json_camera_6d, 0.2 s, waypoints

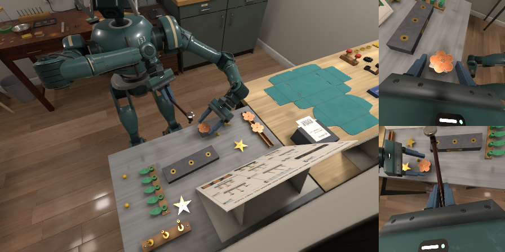R -76 -102 755, 41 83 39, -75 54 -38, 12. L 74 0 814, -66 71 23, -53 -66 53, 70. Base. Camera 694, -2 -61 -79
{"right": {"position": [-0.076, -0.102, 0.755], "rotation": [0.523, 0.135, -0.841, -0.750, 0.543, -0.379], "gripper": 0.012}, "left": {"position": [0.074, 0.000, 0.814], "rotation": [-0.530, -0.234, -0.815, -0.528, -0.661, 0.533], "gripper": 0.070}, "base": [0.000, 0.000, 0.000]}

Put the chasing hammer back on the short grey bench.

{"right": {"position": [-0.096, -0.072, 0.736], "rotation": [0.495, 0.106, -0.862, -0.761, 0.532, -0.371], "gripper": 0.000}, "left": {"position": [0.080, -0.015, 0.800], "rotation": [-0.468, -0.189, -0.863, -0.572, -0.680, 0.459], "gripper": 0.045}, "base": [0.000, 0.000, 0.000]}
